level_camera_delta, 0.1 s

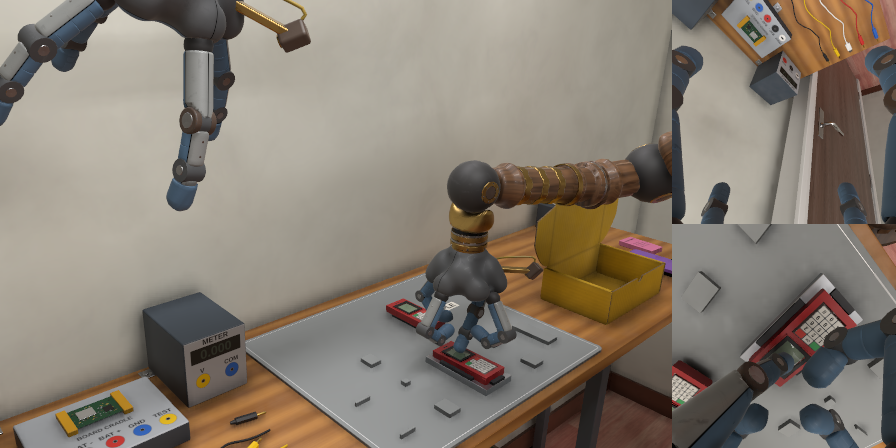R 218 555 944, 0 100 0, -78 0 -63, 14, tips 0 1 178, 34 0 132, 0 34 132, -34 0 132. L -199 103 573, -48 87 14, 64 45 -62, 195, tips 0 110 179, 110 0 179, 0 -110 179, -110 0 179. Camera 606, 0 34 94, 100 -1 0

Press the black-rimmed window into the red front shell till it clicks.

R499509499500500500513t500486507i500500500m500500500r500500501 L499501501500500500500
